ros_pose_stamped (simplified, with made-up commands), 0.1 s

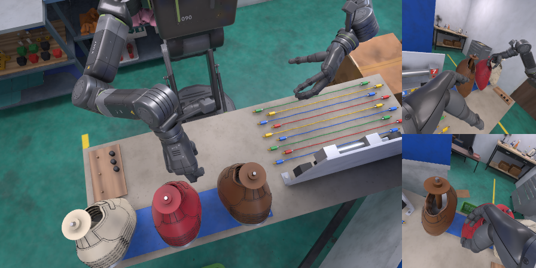R 558 -134 345, -12 26 -96, 99 -8 -14, 34, tips 15 22 125, 24 71 126, 6 72 126, -10 40 66, -22 39 60. L 392 217 378, -19 -83 -53, -96 26 -7, 96, tips 16 12 123, 21 -102 125, 3 -106 126, -13 -107 122, -27 -102 104. Base. Camera 745 -155 993, -37 8 -92, 26 97 -2
right_pose: {position: {x: 0.5575, y: -0.1337, z: 0.3446}, orientation: {x: -0.734, y: -0.663, z: -0.045, w: 0.136}}
right_gripper: {position: 0.0341}
right_thumb: {thumb_x: 0.0147, thumb_y: 0.0224, thumb_z: 0.1248}
right_index: {index_x: 0.0241, index_y: 0.0713, index_z: 0.1259}
right_middle: {middle_x: 0.0059, middle_y: 0.0717, middle_z: 0.1259}
right_ring: {ring_x: -0.0097, ring_y: 0.0401, ring_z: 0.0662}
right_little: {little_x: -0.0217, little_y: 0.0392, little_z: 0.0599}
left_pose: {position: {x: 0.3924, y: 0.2167, z: 0.3781}, orientation: {x: 0.517, y: -0.705, z: 0.317, w: 0.367}}
left_gripper: {position: 0.0960}
left_thumb: {thumb_x: 0.0156, thumb_y: 0.0122, thumb_z: 0.1230}
left_index: {index_x: 0.0207, index_y: -0.1017, index_z: 0.1255}
left_middle: {middle_x: 0.0034, middle_y: -0.1059, middle_z: 0.1258}
left_ring: {ring_x: -0.0131, ring_y: -0.1071, ring_z: 0.1218}
left_little: {little_x: -0.0274, little_y: -0.1015, little_z: 0.1037}
base: {forward: 0.0000, left: 0.0000, turn_left: 0.000}

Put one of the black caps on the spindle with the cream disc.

right_pose: {position: {x: 0.5333, y: -0.1925, z: 0.2925}, orientation: {x: -0.773, y: -0.612, z: -0.051, w: 0.160}}
right_gripper: {position: 0.0339}
right_thumb: {thumb_x: 0.0145, thumb_y: 0.0222, thumb_z: 0.1248}
right_index: {index_x: 0.0240, index_y: 0.0714, index_z: 0.1259}
right_middle: {middle_x: 0.0059, middle_y: 0.0717, middle_z: 0.1258}
right_ring: {ring_x: -0.0098, ring_y: 0.0399, ring_z: 0.0656}
right_little: {little_x: -0.0216, little_y: 0.0392, little_z: 0.0600}
left_pose: {position: {x: 0.3921, y: 0.2173, z: 0.3781}, orientation: {x: 0.517, y: -0.706, z: 0.317, w: 0.366}}
left_thumb: {thumb_x: 0.0152, thumb_y: 0.0116, thumb_z: 0.1234}
left_index: {index_x: 0.0210, index_y: -0.1049, index_z: 0.1248}
left_middle: {middle_x: 0.0034, middle_y: -0.1061, middle_z: 0.1258}
left_ring: {ring_x: -0.0129, ring_y: -0.1063, ring_z: 0.1218}
left_little: {little_x: -0.0280, little_y: -0.1043, little_z: 0.1019}
